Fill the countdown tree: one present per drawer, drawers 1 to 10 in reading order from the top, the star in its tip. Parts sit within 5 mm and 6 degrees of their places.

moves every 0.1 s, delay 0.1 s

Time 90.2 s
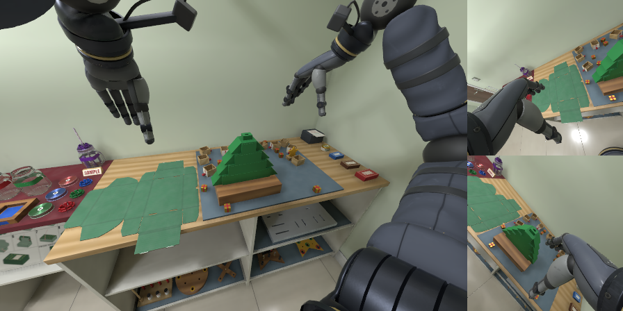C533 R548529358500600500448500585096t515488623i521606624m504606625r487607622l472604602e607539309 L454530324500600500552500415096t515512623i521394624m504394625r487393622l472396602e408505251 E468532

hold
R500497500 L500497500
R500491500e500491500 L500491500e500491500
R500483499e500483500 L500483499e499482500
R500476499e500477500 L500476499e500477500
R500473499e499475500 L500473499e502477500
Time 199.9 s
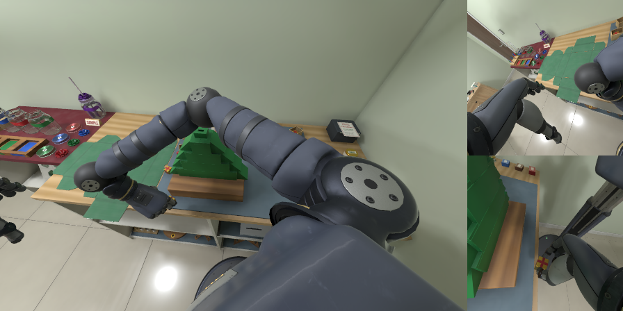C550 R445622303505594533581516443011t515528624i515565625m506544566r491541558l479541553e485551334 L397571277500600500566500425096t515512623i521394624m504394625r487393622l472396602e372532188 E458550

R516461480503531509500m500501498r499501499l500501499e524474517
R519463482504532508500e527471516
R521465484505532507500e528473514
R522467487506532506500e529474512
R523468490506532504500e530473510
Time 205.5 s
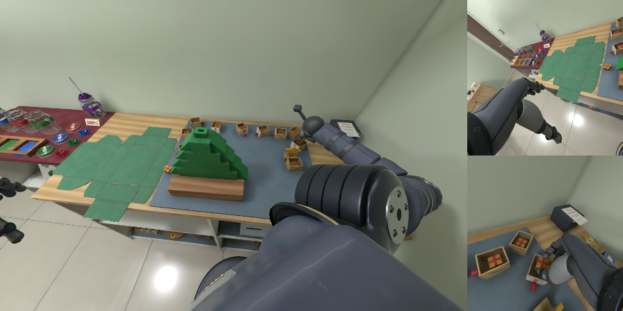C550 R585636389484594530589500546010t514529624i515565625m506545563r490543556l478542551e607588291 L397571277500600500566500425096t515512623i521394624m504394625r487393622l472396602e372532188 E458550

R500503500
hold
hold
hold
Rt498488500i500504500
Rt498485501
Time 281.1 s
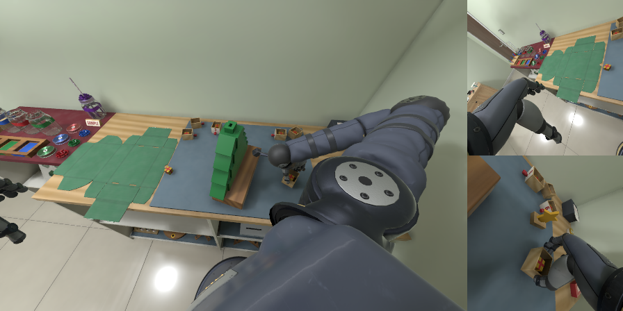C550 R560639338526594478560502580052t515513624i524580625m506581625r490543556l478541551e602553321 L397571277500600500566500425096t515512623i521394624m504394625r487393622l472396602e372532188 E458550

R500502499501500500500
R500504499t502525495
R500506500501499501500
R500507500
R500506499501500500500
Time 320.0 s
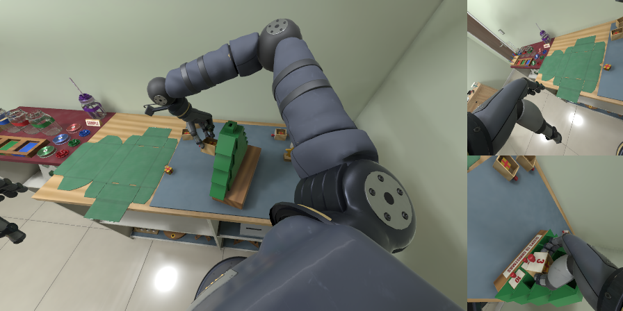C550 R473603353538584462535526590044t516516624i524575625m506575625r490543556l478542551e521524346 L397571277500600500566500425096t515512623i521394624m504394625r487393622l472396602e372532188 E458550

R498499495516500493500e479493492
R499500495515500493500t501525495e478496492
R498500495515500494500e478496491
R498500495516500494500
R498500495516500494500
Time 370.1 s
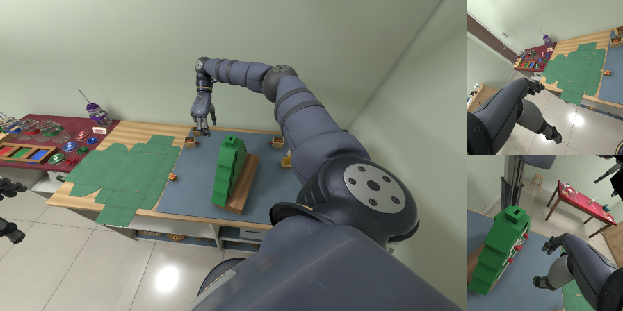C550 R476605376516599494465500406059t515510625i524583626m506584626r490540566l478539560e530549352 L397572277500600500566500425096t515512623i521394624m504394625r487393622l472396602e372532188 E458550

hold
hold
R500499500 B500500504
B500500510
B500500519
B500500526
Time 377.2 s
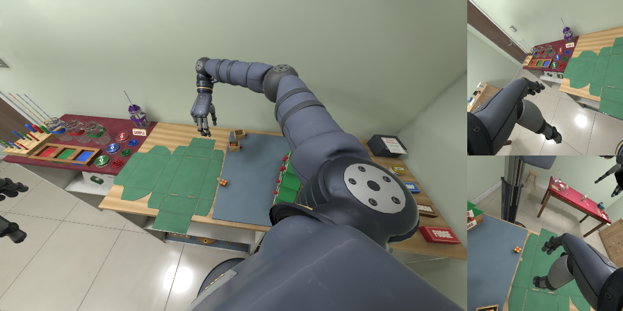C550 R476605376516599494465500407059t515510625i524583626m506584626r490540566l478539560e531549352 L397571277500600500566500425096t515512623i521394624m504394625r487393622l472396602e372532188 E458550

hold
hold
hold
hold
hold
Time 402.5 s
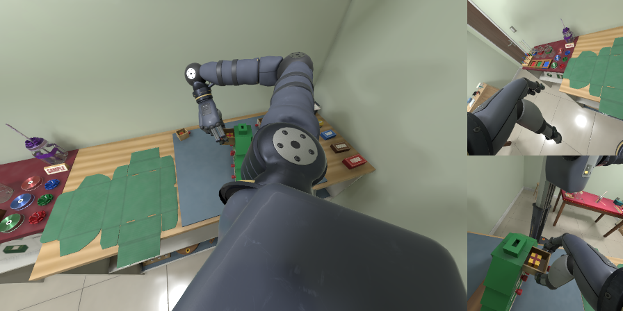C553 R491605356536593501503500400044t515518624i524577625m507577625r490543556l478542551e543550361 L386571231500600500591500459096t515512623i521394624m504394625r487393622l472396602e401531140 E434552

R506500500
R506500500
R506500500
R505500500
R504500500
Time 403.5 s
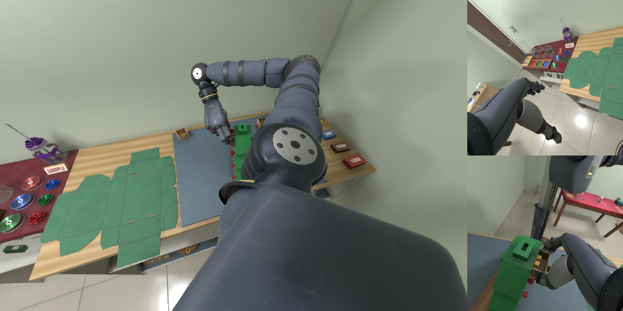C553 R495605356536593501503500400044t516517624i523577626m506577625r490543556l478542551e547551360 L386571231500600500591500459096t515512623i521394624m504394625r487393622l472396602e401531140 E434552

R500500500
Rt501520496i499489498m500490498
Rt500508499i500496499m500496499
Rt500499500i500501500m500501500
Rt500498500i500502500m500502500
Rt500497500i500503500m500503500
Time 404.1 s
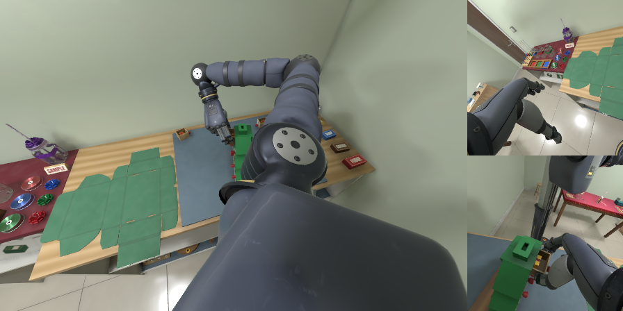C553 R495605356536593501503500400048t515515624i523578625m506578625r490543556l478542551e547551360 L386571231500600500591500459096t515512623i521394624m504394625r487393622l472396602e401531140 E434552

Rt500497500i500504500m500504500
Rt500494500i500505500m500505500r500499502l500499501
Rt500496500i500503500m500503500r500498506l501498505
Rr500498504l500499504
Rr500497504l500499503
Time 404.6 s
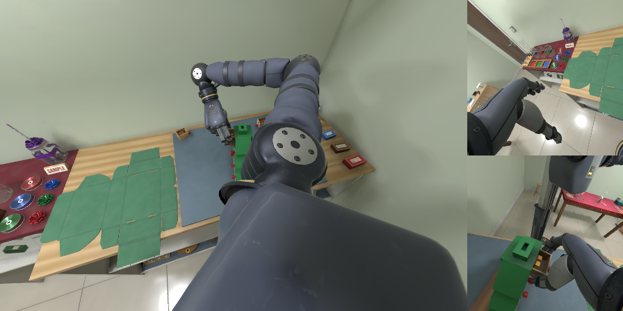C553 R495605356536593501503500400058t515510624i523583626m506583625r490542558l478541552e547551360 L386571231500600500591500459096t515512623i521394624m504394625r487393622l472396602e401531140 E434552

Ri501500500r500499505l501498503
R496500500t500501500l501498503
R490500499
R480500500r500500502l500500502
R473502502500500501500r500500501
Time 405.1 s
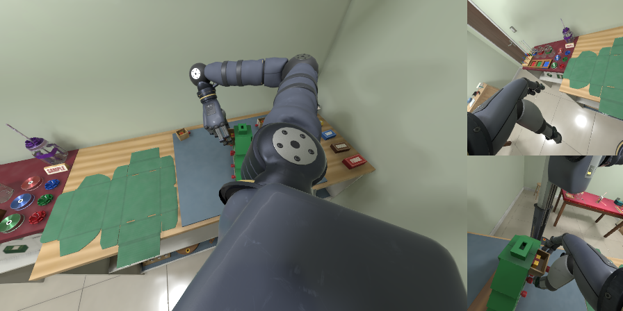C553 R492605356536593501503500400058t515510624i524583626m506583625r490540565l479538558e543550361 L386570231500600500591500459096t515512623i521394624m504394625r487393622l472396602e401531140 E434552

R473506508l500501501
R478510513500500501500
R488512516
R497511516500499502500e491498501
R504506512e499498499
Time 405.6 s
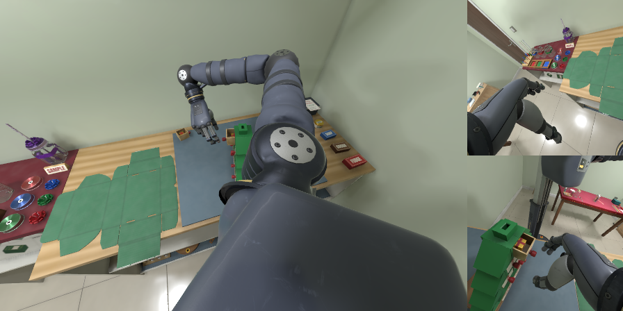C553 R482610362535594501503500400058t515510624i524583626m506583625r490540566l478539559e532549364 L386571231500600500591500459096t515512623i521394624m504394625r487393622l472396602e401531140 E434552

R507501506e504500498
R509499502e507500497
R509497501
R511497501
R514498501
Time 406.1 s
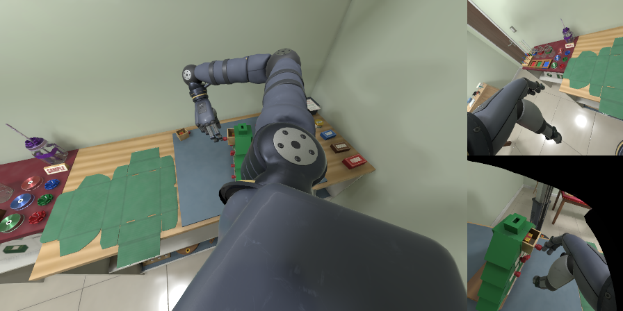C553 R485610365534594501504500400058t515510624i524583626m506583625r490540566l478539559e536549363 L386571231500600500591500459096t515512623i521394624m504394625r487393622l472396602e401531140 E434552

R513499500
R511499500
R507500500
R504500500
hold
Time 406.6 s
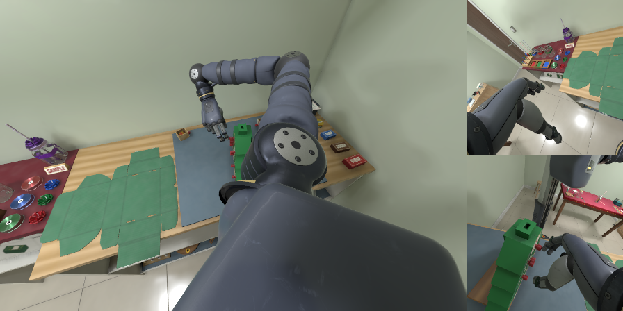C553 R491610365534594501504500400058t515510624i524583626m506583625r490540566l478539559e541550362 L386570231500600500591500459096t515512623i521394624m504394625r487393622l472396602e401531140 E434552

hold
hold
R496499500t500498500i500502500m500502500
R491498500500501500500
R485496501500505502500
R482493503500511504500
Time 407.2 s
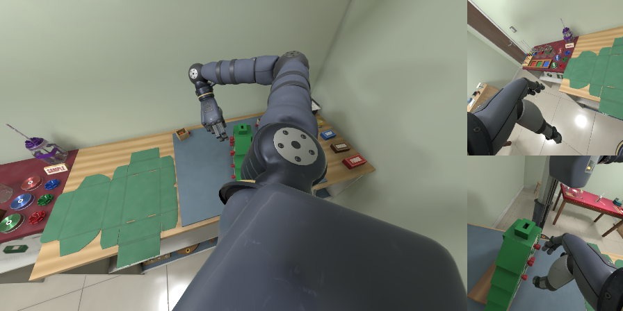C553 R489609365534594501504500400060t515509624i524585626m506584625r490540566l478539559e539549362 L386570231500600500591500459096t515512623i521394624m504394625r487393622l472396602e401531140 E434552

R482490507501519507500
R486489511502526510500
R493490517503531511500
R500491521504533511500
R506493524505533511500
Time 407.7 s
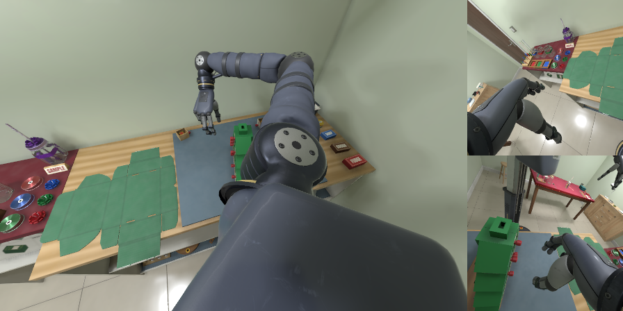C553 R481604371517598493459501409061t515509624i524585626m506585625r490540566l478539559e548551359 L386571231500600500591500459096t515512623i521394624m504394625r487393622l472396602e401531140 E434552

R510496526507532510500
R515498529508533509500e538515478
R519500531509533508500e536518476
R524504533510532507500e535514474
R527507534511532505500e531511474
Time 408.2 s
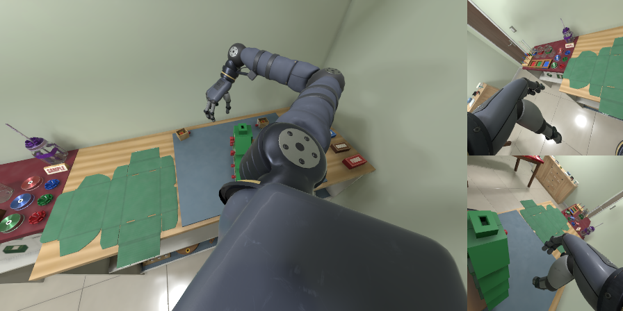C553 R488603387498600503413500450061t515509624i524585626m506585625r490540566l478539559e568558347 L386571231500600500591500459096t515512623i521394624m504394625r487393622l472396602e401531140 E434552

R530509535512533503500
R530511536512533503500
R532515536512533501500
R533518535512532499500
R532521534512531498500e510498489
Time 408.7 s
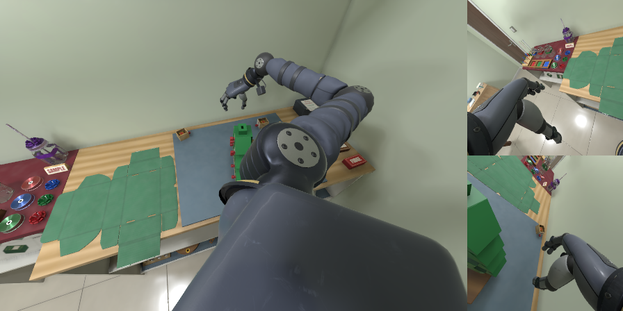C553 R505609407503597525401500510061t515509624i524585626m506585625r490540566l478539559e580560335 L386571231500600500591500459096t515512623i521394624m504394625r487393622l472396602e401531140 E434552

R530523532511530497500e505496495
R527523528510528496500e501498499
R525524525509525495500e496500505
R523526524508524494500e492507508
R522528523507525493500
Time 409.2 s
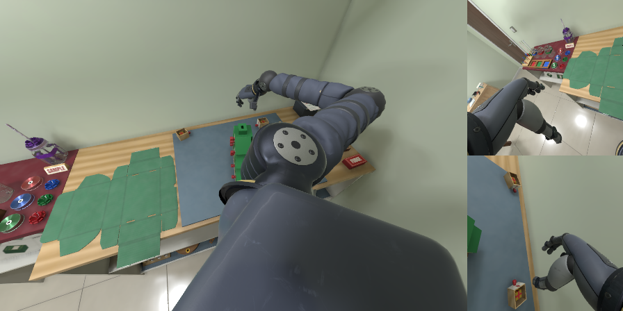C553 R521621423525590535419500559061t515509624i524585626m506585625r490540566l478539559e580560335 L386570231500600500591500459096t515512623i521394624m504394625r487393622l472396602e401531140 E434552

R520531522507526493500
R520535521506527492500
R517535519505526491500
R515533516505524491500e463492533
R513526513504520492500e455473537
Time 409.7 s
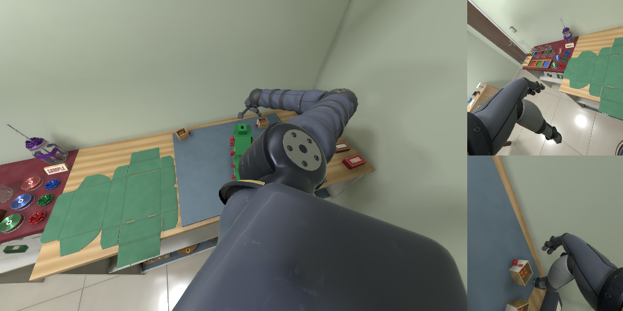C553 R533639434551582525455501589061t515509624i524585626m506585625r490540566l478539559e566563348 L386571231500600500591500459096t515512623i521394624m504394625r487393622l472396602e401531140 E434552

R509520509503516494500
R504514505502510496500
R502510502501506498500
hold
hold
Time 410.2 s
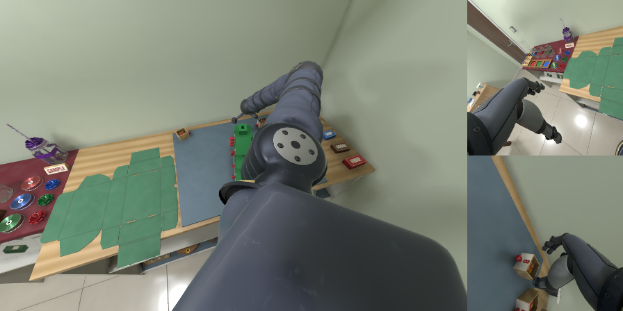C553 R537648437562577516475500597061t515509624i524585626m506585625r490540566l478539559e549554359 L386571231500600500591500459096t515512623i521394624m504394625r487393622l472396602e401531140 E434552

hold
R500500500
hold
hold
hold
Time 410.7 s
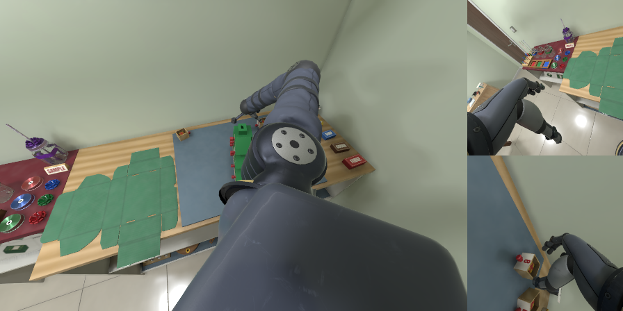C553 R537648437562577516475500597061t515509624i524585626m506585625r490540566l478539559e548554359 L386571231500600500591500459096t515512623i521394624m504394625r487393622l472396602e401531140 E434552

hold
R502504500
R503510500
R505517501
R507521502
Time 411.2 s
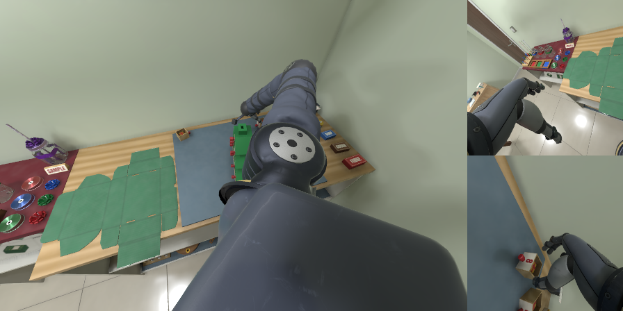C553 R538651437562577516475500597061t515509624i524585626m506585625r490540566l478539559e546554360 L386571231500600500591500459096t515512623i521394624m504394625r487393622l472396602e401531140 E434552

R507520502499501500500
R505516501e486509503
R503510500500500500500e494507501
R502505500e499506500
Re500502500
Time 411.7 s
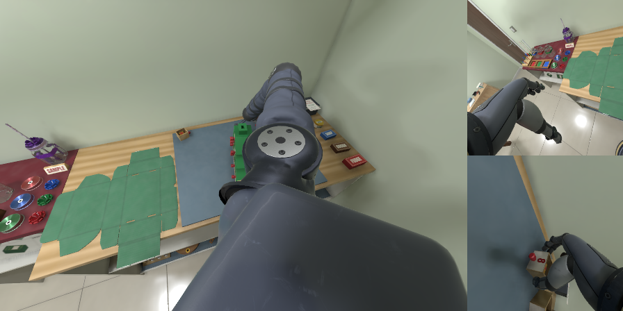C553 R541659438562577515476500597061t515509624i524585626m506585625r490540566l478539559e537557363 L386570231500600500591500459096t515512623i521394624m504394625r487393622l472396602e401531140 E434552

R501500500
hold
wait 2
Rt500508500i500492500m500492500
Rt500512500i500488500m500488500
Rt500507500i500493500m500493500
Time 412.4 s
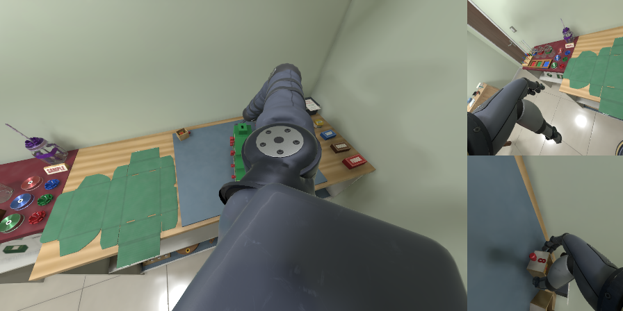C553 R541659438562577515476500597054t515512625i524581626m506581625r490540566l478539559e537557363 L386570231500600500591500459096t515512623i521394624m504394625r487393622l472396602e401531140 E434552

Rt500507499m500497499
Rt501519497i499494499m500493498r500500497l501501498
Rt502529493i498488498m500488496
R500498500t502529493i498486497m500486496r500500497l501500497
R500494500t502530492i499483497m500483495r500500497l500500498
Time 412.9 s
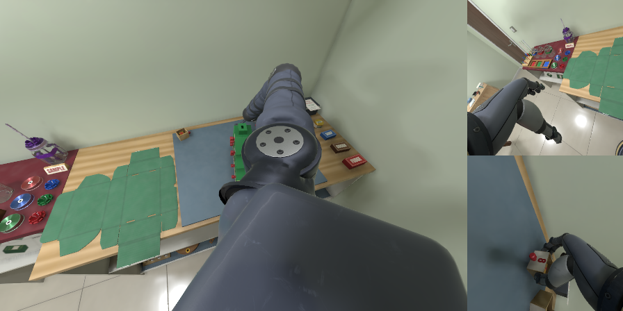C553 R541659438562577515476500597045t516518624i523578626m506578625r490540563l479540557e537557363 L386570231500600500591500459096t515512623i521394624m504394625r487393622l472396602e401531140 E434552

R499485499r500500497l500500498
R498473497500500499500r500500497l500500498
R496460494501501499500t502529492i498485497m499485496r500500497l500501498
R492449492501501499500t502528493i498486497m499486496l500501498e539488484 Le500501500
R487443489501502498500t502526494i498487498r500501498l500501498
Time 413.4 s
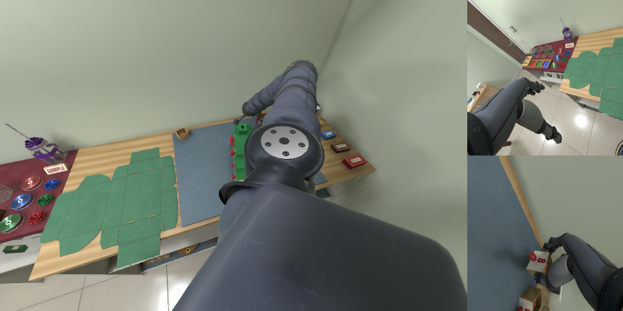C553 R540645436563576515477500597044t516518624i524577625m506577625r490540559l479540554e553552357 L386570231500600500591500459096t515512623i521394624m504394625r487393622l472396602e401531140 E434552

R482440486501502498500t501525494m500487497r500501498l500501498
R476445482501502499500t501524494i499488498l500501498
R471451477500502499500m500488497r500501499
R466457473500502499500t501523495
R461464470500502500500m499488497r499502499
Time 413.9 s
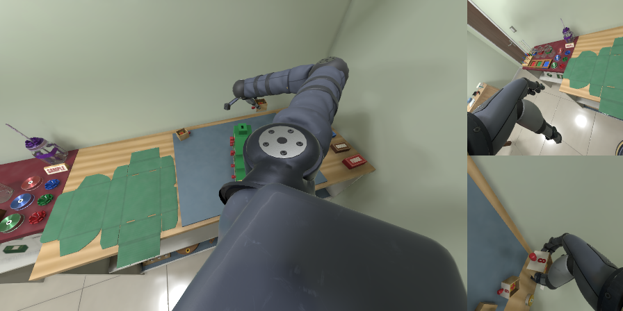C553 R528616427565575514480498598044t515518624i524577626m507577625r490541557l478542551e562549352 L386570231500600500591500459096t515512623i521394624m504394625r487393622l472396602e401531140 E434552

R457471467499502500500
R454479463499503500500
R452487461
R451494460500503499500
R452501458499503499500
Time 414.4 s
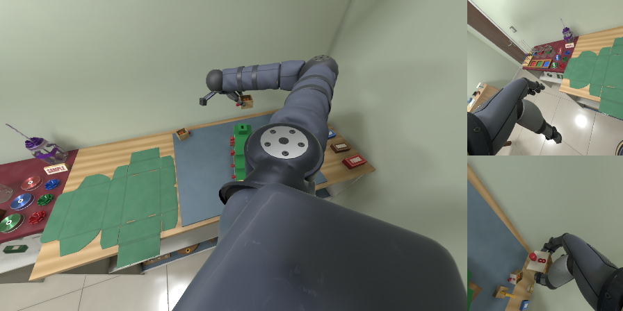C553 R507604410565575512483498599045t515517624i524577626m506577625r490543556l478542551e555550356 L386570231500600500591500459096t515512623i521394624m504394625r487393622l472396602e401531140 E434552

R454507458499503500500
R457514457
R460521457500502500500e450504512
R465527457500503500500e448500509
R471532459500503500500e450501505
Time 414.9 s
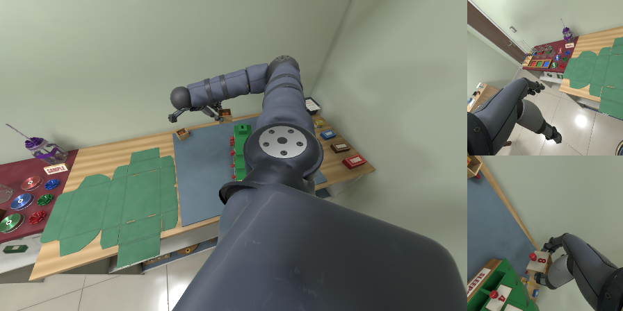C553 R483609387566575509488499599045t515517624i524577626m506577625r490543556l478542551e532553364 L386571231500600500591500459096t515512623i521394624m504394625r487393622l472396602e401531140 E434552

R482539461499503500500e456507501
R494545464499503500500
R508547471499503501500
R520545478499503501500
R524537486499503502500
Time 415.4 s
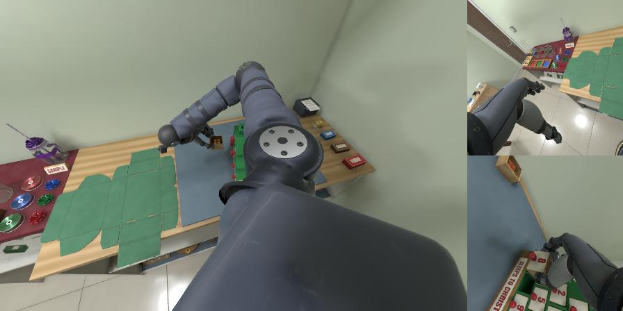C553 R477633366566575505494499600045t515517624i524577626m506577625r490543556l478542551e512560365 L386571231500600500591500459096t515512623i521394624m504394625r487393622l472396602e401531140 E434552

R521525492
R513514496
R505505498
hold
hold
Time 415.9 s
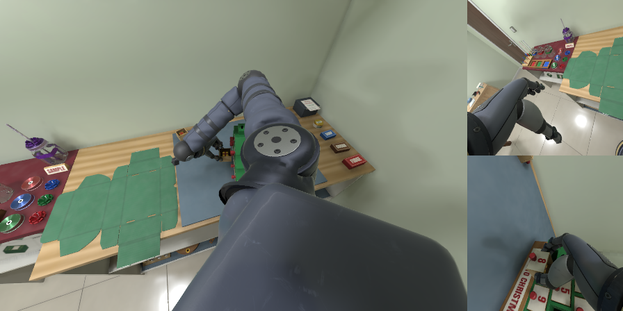C553 R484643363565576503496499600045t515517624i524577626m506577625r490543556l478542551e515562365 L386571231500600500591500459096t515512623i521394624m504394625r487393622l472396602e401531140 E434552

hold
hold
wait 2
R501500500
R502500500499500501500
R504499500499499501500
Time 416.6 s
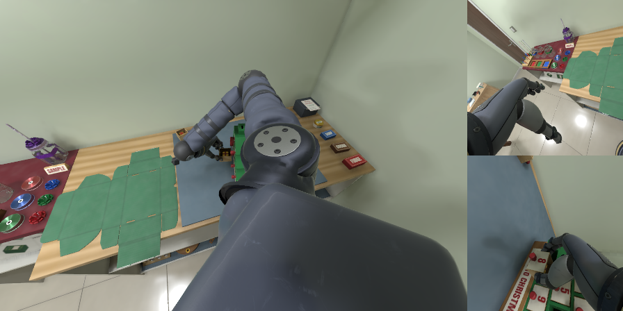C553 R484643363565576503496500600045t515517624i524577626m506577625r490543556l478542551e516562365 L386571231500600500591500459096t515512623i521394624m504394625r487393622l472396602e401531140 E434552

R505499500499498501500
R506499500
R506499500
R506500500
R506500501
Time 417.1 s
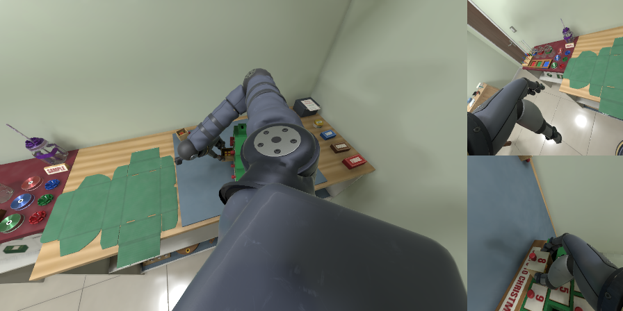C553 R487643363564577504494501600045t515517624i524577626m506577625r490543556l478542551e518561365 L386571231500600500591500459096t515512623i521394624m504394625r487393622l472396602e401531140 E434552

R506500501
R505500500
R505500500
R506500500
R506500500
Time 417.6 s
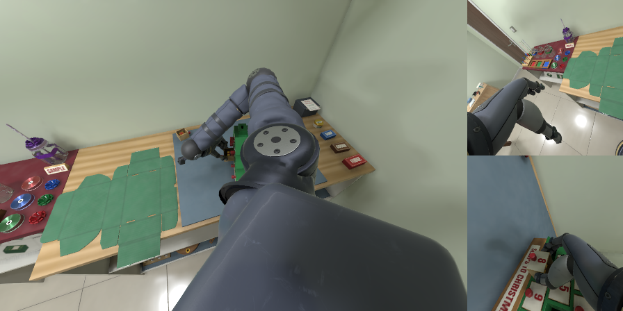C553 R490643363564577503494501600045t515517624i524577625m506577625r490543556l478542551e522561365 L386571231500600500591500459096t515512623i521394624m504394625r487393622l472396602e401531140 E434552

R506499500
R506499500
R506500500
R504500500
R502500500
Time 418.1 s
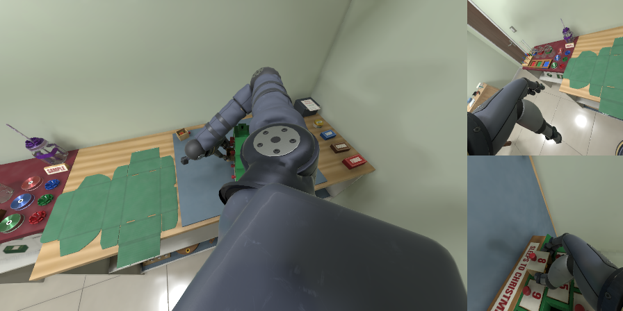C553 R493643363564577503494501600045t515517624i524577625m506577625r490543556l478542551e524560365 L386571231500600500591500459096t515512623i521394624m504394625r487393622l472396602e401531140 E434552

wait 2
Rt501519496i499490498m500490497
Rt500507499i500496499m500496499
Rt500499500i500501500m500501500
Rt500498500i500502500m500502500
Rt500498500i500504500m500503500
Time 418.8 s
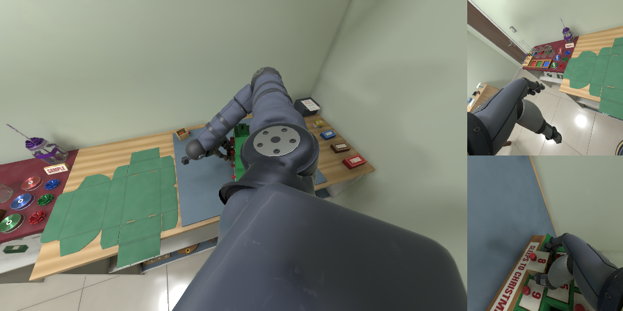C553 R493643363564577503494501600048t515515625i524578625m506578625r490543556l478542551e525560365 L386571231500600500591500459096t515512623i521394624m504394625r487393622l472396602e401531140 E434552

Rt500497500i500504500m500504500
Rt500494500i500505500m500506500r500498503l500500502
Rt500496500i500503500m500503500r500498506l501498505
Rr500498506l500499503
Rr500500503l501498505
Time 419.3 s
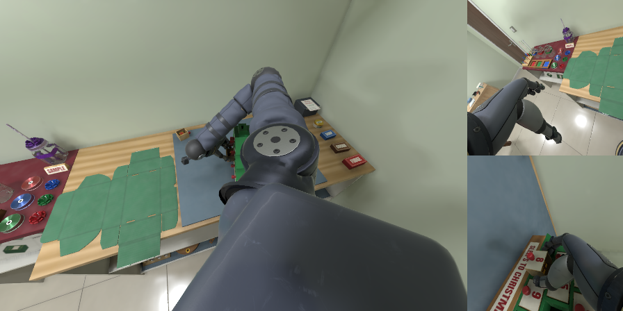C553 R493643363564577503494501600058t515510625i524583625m506584625r490541559l478541553e524560365 L386571231500600500591500459096t515512623i521394624m504394625r487393622l472396602e401531140 E434552

Rr500500502
R496500500r500500502l501499504
R489500499r500500502l500500502
R481501497r500500502e479501501
R475503494r500500502l500500501
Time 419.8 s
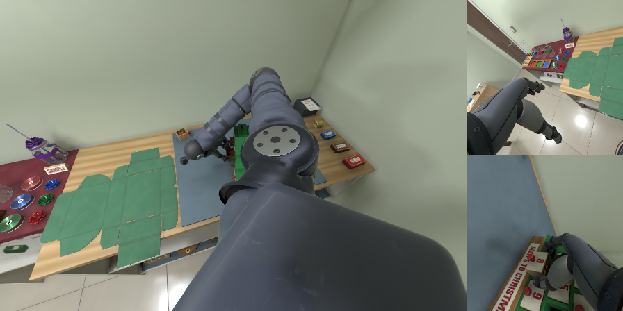C553 R490643363564577503494501600059t515510624i524584625m506584625r490540564l479539559e520561365 L386571231500600500591500459096t515512623i521394624m504394625r487393622l472396602e400531140 E434552

R475507489
R482512484500501500500
R492514482
R500512484
R506507489
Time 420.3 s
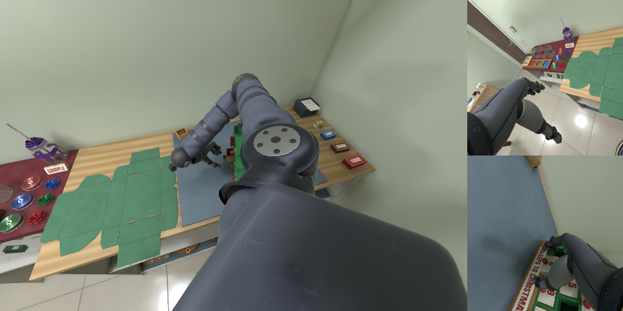C553 R481648356564577503495501600059t515510624i524584625m506584625r490540566l478539560e508566364 L386571231500600500591500459096t515512623i521394624m504394625r487393622l472396602e401531140 E434552

R508501495
R509498499
R510497500
R513497501
R515498501
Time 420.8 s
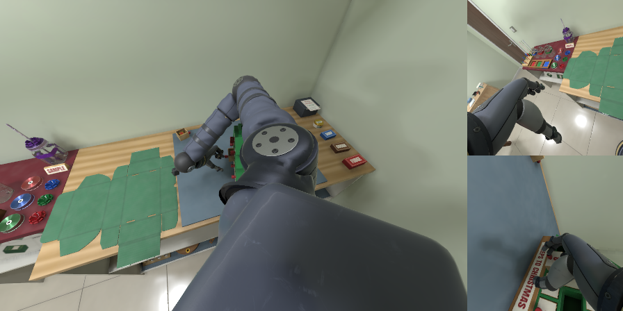C553 R485648354564577503495501600059t515510624i524584625m506583625r490540566l478539560e512566364 L386571231500600500591500459096t515512623i521394624m504394625r487393622l472396602e401531140 E434552

R515499501
R511500501
R507500501
R504500500
hold
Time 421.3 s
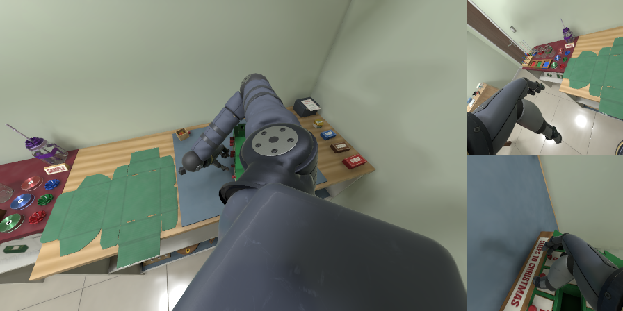C553 R491648354564577503495501600059t515510624i524584625m506584625r490540566l478539560e517565364 L386571231500600500591500459096t515512623i521394624m504394625r487393622l472396602e401531140 E434552

hold
hold
R498499500t500498500i500502500m500501500
R492498500
R481497504500498503500m500502500
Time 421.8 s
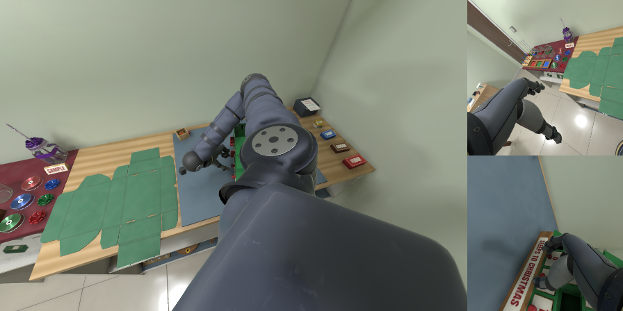C553 R490648354564577503495501600061t515509624i524585625m506584625r490540566l478539560e516565364 L386571231500600500591500459096t515512623i521394624m504394625r487393622l472396602e400531140 E434552

R470495510500495507500m500501500e492494501
R462492520499491512500e500488502
R457490528498487515500
R456489535496485517500
R457488540495484519500
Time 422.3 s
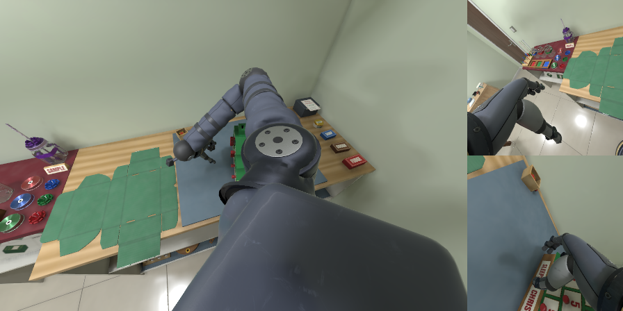C553 R469644367545589510476501597062t515508624i524585625m507585625r490540566l478539560e518560365 L386570231500600500591500459096t515512623i521394624m504394625r487393622l472396602e401531140 E434552

R460487544494484519500
R462488547494484517500
R463490550494485516500
R464493551493487515500e505494500
R465499552494488513500e492497501
